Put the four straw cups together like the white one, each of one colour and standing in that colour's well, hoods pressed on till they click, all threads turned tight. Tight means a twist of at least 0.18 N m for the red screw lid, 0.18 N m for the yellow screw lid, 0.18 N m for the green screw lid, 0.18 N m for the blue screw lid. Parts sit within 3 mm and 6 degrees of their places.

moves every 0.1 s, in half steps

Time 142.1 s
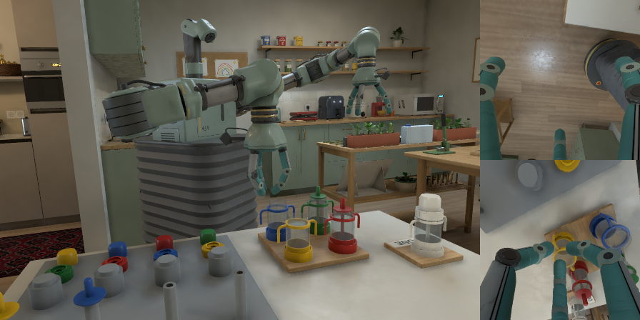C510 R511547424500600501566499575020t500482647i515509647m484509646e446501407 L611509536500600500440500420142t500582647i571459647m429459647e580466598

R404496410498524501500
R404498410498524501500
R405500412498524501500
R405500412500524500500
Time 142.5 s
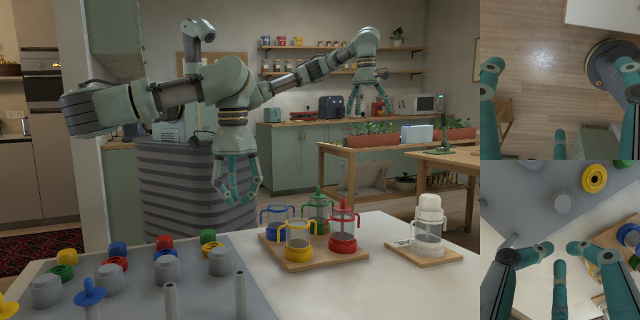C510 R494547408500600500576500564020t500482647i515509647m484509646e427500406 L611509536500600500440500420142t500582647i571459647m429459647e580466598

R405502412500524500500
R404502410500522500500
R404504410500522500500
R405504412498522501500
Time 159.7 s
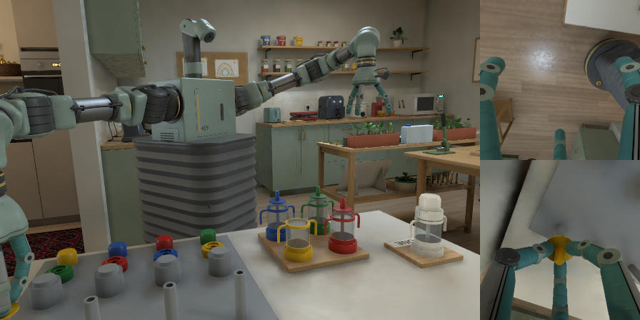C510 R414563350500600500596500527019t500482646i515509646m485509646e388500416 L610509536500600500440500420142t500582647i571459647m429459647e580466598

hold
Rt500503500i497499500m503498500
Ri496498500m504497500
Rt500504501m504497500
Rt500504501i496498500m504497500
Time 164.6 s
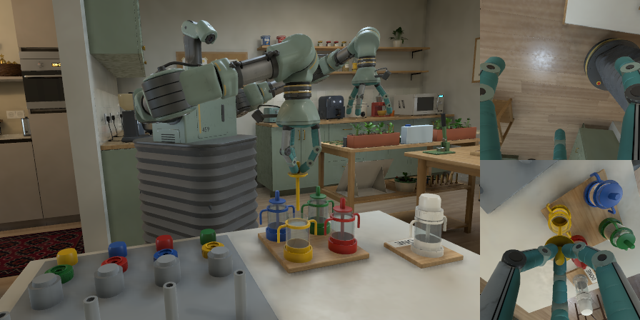C510 R531535426500600500571500570006t500488646i510506646m491505646e464493413 L611509536500600500440500420142t500582647i571459647m429459647e580467598

hold
R497498499
R497502499
R497518499
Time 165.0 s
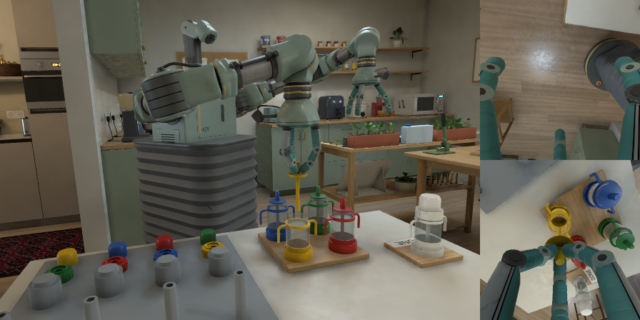C510 R531535426500600500571500570006t500488646i510506646m491505646e464493413 L611509536500600500440500420142t500582647i571459647m429459647e580467598

R497538502
R497562502
R498576501
R497580499
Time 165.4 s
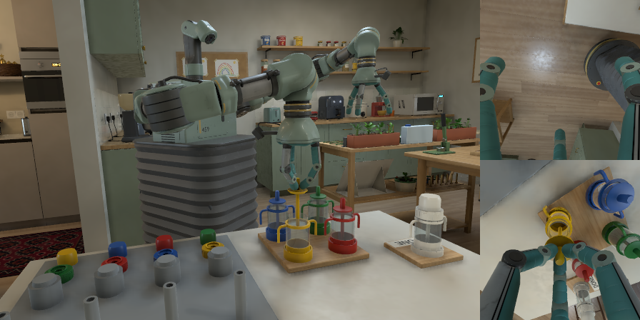C510 R531546426500600500571500570006t500488646i510506646m491505646e463499412 L611509536500600500440500420142t500582647i571459647m429459647e580467598

R497574499
R496558500
R497544502
R498528501
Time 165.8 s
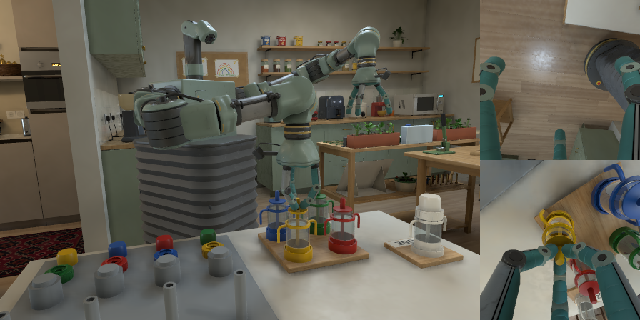C510 R531557426500600500571500570006t500488646i510506646m491505646e463507412 L611509536500600500440500420142t500582647i571459647m429459647e580467598

R498520501
R498510501
R498506501
hold
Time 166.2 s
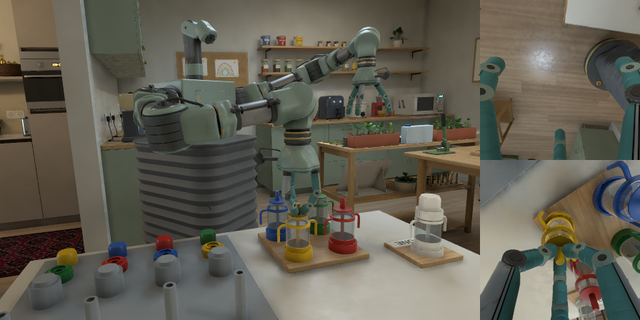C510 R531559426500600500571500570006t500488646i510506646m491505646e462509413 L611509536500600500440500420142t500582647i571459647m429459647e580467598

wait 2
Rt500506497i492495495m508495495
Rt500499500i499500500m501500500
Rt500499500i501501500m499501500
Rt500498500i502501500m498501500
Rt500497500i503502500m497502500
Rt500497500i503502500m497502500
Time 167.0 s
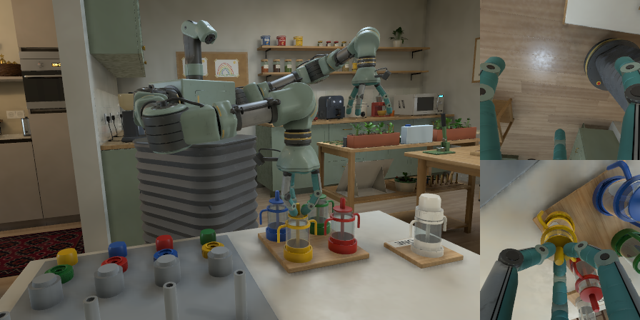C510 R531560426500600500571500570014t500484647i513507646m488507646e462509413 L611509536500600500440500420142t500582647i571459647m429459647e580467598

hold
Rt500498500
hold
Rm499501500
hold
R497496499i501500500m499501500
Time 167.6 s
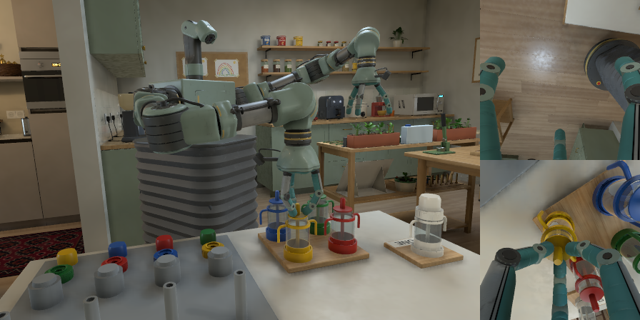C510 R531560426500600500571500570018t500482647i514508646m486508646e462509413 L611509536500600500440500420142t500582647i571459647m429459647e580467598

R497488499
R497474499
R498458501i501501500
R498446501
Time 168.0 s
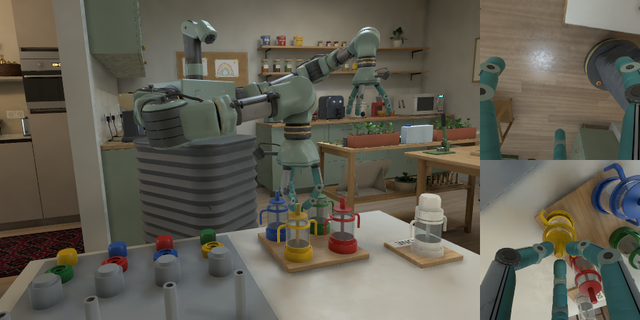C510 R531555426500600500571500570019t500482647i515509646m485509647e463507412 L611509536500600500440500420142t500582647i571459647m429459647e580467598

R498444501
R497450502
R497466502
hold
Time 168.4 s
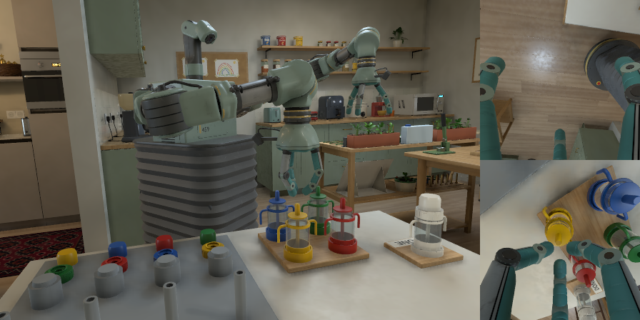C510 R531548426500600500571500570020t500482647i516509646m485509647e463501412 L611509536500600500440500420142t500582647i571459647m429459647e580467598

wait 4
R497498499
R496498498
hold
hold
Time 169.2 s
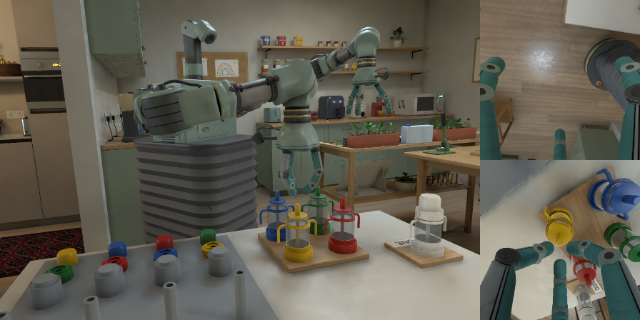C510 R531547426500600500571500570020t500482647i516509646m485509647e463501412 L611509536500600500440500420142t500582647i571459647m429459647e580467598

hold
hold
B500507496
B500519490
B501535482
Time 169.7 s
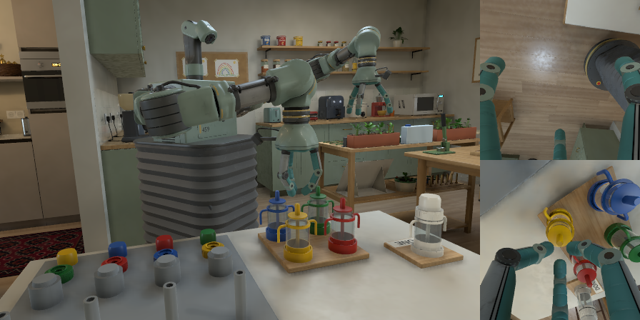C510 R530548426500600501572499569020t500482647i516509646m485509647e463501414 L611508536500600500439500420142t500582647i571459647m429459647e582467599

B502547476
B502556471
B502560469
B503561468
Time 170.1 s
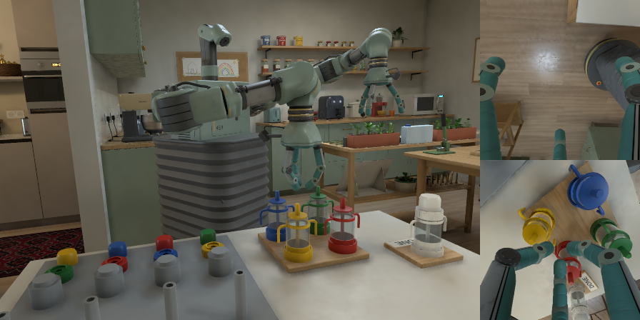C510 R535547437500600500576500565020t500482647i516509646m485509647e467501430 L623509541500600500434500424142t500582647i571459647m429459647e599467606

B503558470
B502551473
B501540479
B501527485
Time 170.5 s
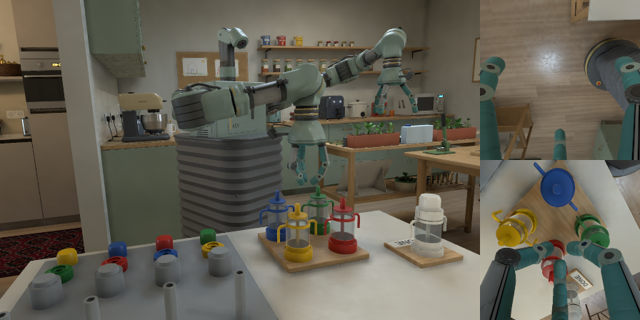C510 R541547449500600500582500558020t500482647i516509646m485509647e471501446 L638509545499600500428499430142t500582647i571459647m429459647e617467610

B500513493
hold
hold
hold
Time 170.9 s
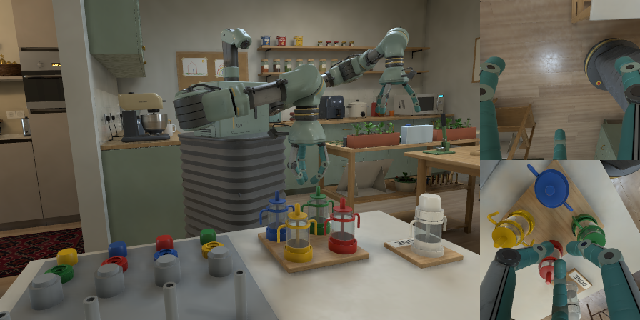C510 R540548449500600500582500557020t500482647i516509646m485509647e471501448 L638509544500600500427500431142t500582647i571459647m429459647e619466610

hold
hold
hold
hold
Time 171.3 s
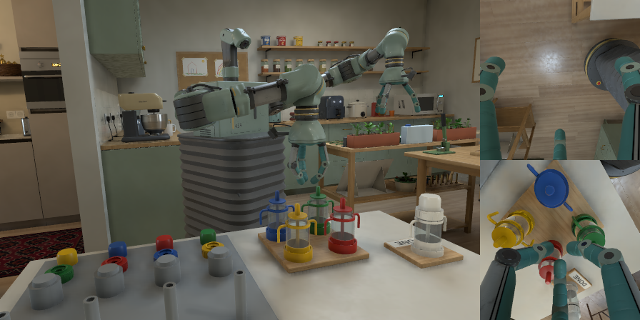C510 R541547450500600500582500557020t500482647i516509646m485509647e471501448 L639509545500600500427500431142t500582647i571459647m429459647e619467611

hold
hold
R480498498500494500500t500492500i506504500m493504500
R465498495500486500500t500484500i514508500m485508500
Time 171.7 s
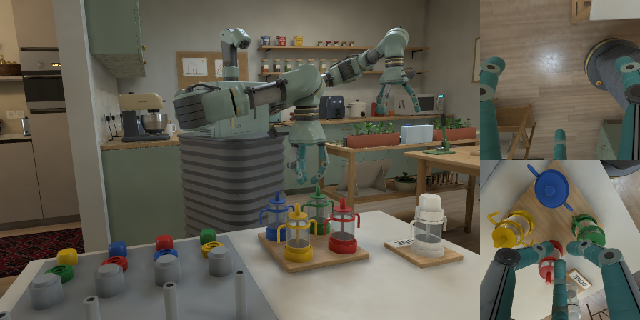C510 R540547450500600500582500557023t500480647i517510646m484510646e471501448 L639509545500600500427500431142t500582647i571459647m429459647e619467611

R448500491500472500500t500480500i518510500m482510500
R443502489500462500500
R439504487500456500500
R439504487500454500500m497502500
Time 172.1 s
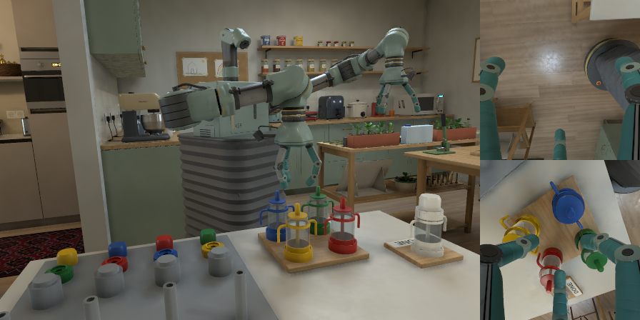C510 R531548448500600500569500572062t500461647i534519646m467519647e462500447 L639509545500600500427500431142t500582647i571459647m429459647e619467611

R439506487500454500500
R440508489500454500500
R440510489500454500500
R438512490500452500500
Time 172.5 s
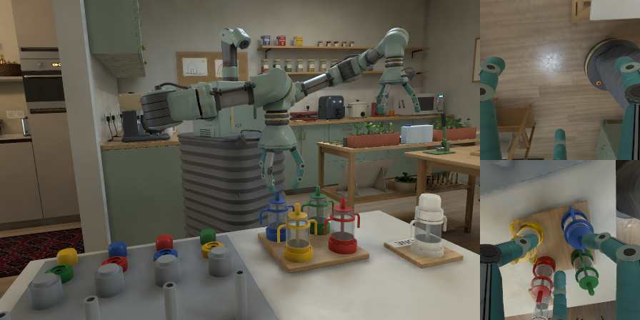C510 R521550445500600500546500589064t500460647i535520646m466520647e451500446 L639509545500600500427500431142t500582647i571459647m429459647e619467611

R437512488500452500500
R440514489500454500500
R440516489500454500500
R442518488500454500500
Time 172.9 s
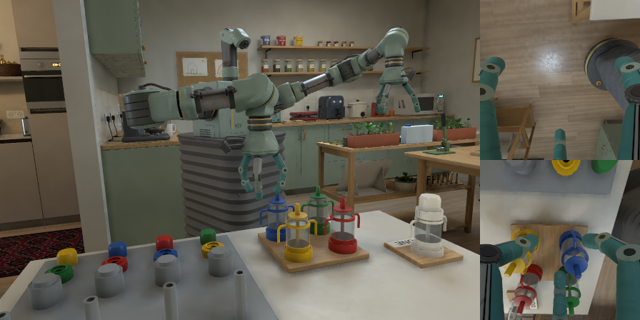C510 R510553443500600500518500598064t500460647i535520646m466520647e440499447 L639509545500600500427500431142t500582647i571459647m429459647e619467611

R442518488500452500500
R443520489500452500500
R444522491500454500500
R444524491500454500500
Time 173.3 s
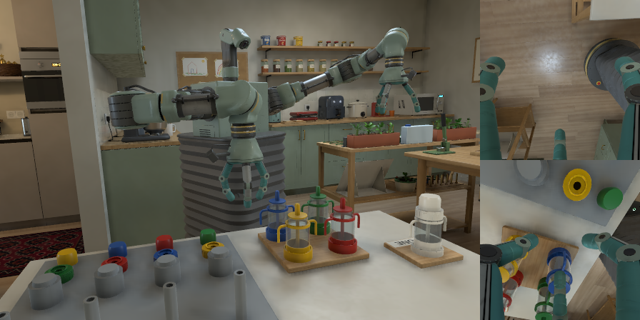C510 R500557441500600500489500599064t500460647i535520646m466520647e430500450 L639509545500600500427500431142t500582647i571459647m429459647e619467611

R446526490500454500500
R446528490500452500500
R449530488500452500500
R450532490500454500500
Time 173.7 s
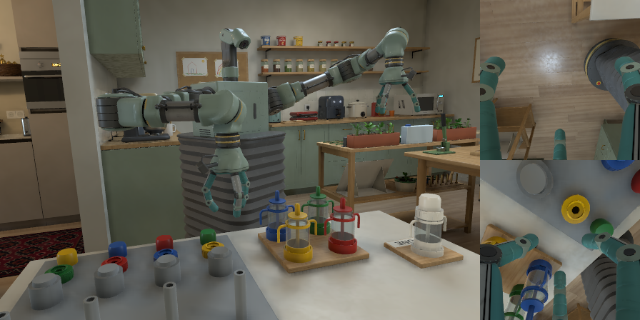C510 R491562439500600500461500592064t500460647i535520646m466520647e421500452 L639509545500600500427500431142t500582647i571459647m429459647e619467611

R454536492500454500500
R457536493500456500500
R462536494498458501500
R469532495497466499500 L499498503
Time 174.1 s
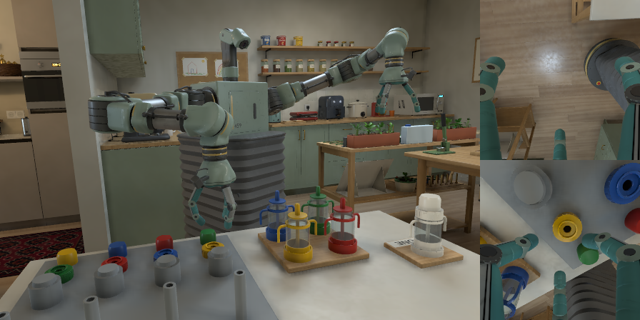C510 R484568437500600500440500580064t500460647i535520646m466520647e415502455 L638509545500600500427500431142t500582647i571459647m429459647e619467611

R476530495499476498500
R480526498500486500500
R488518500500492500500
hold
